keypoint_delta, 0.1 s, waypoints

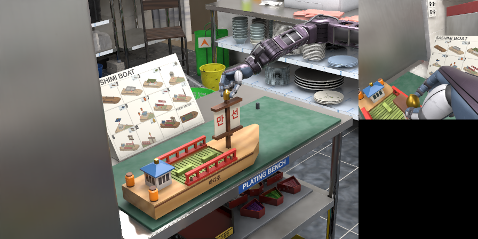R 108 590 1454, -34 66 -67, -90 -1 44, 9, tips 13 23 105, 14 52 106, 5 37 53, -9 36 47, -18 35 43. Base. Camera 1673, -3 42 91, 100 7 0

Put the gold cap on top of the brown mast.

R500491500494500503509500496t501517495i502484494m500500501r500500500l501500501 B499500500
